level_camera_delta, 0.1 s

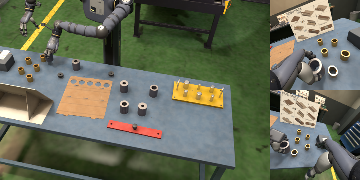R -682 1177 1680, 24 96 -17, -57 0 -82, 96, tips 15 -12 123, 21 106 124, 4 106 125, -13 107 122, -28 104 102. L -556 1282 1559, -32 95 2, 6 0 100, 48, tips 15 -14 124, 25 -76 125, 6 -78 126, -10 -42 56, -22 -42 51. Base. Camera 1371, 4 72 69, 100 -5 0

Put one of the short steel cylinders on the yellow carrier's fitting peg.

R500499501500500500500t500500500i500500500m500500500r500500500l500500500 L502477500500500500485t505457486i497522495m500521493r500499500l500500500 B500500500
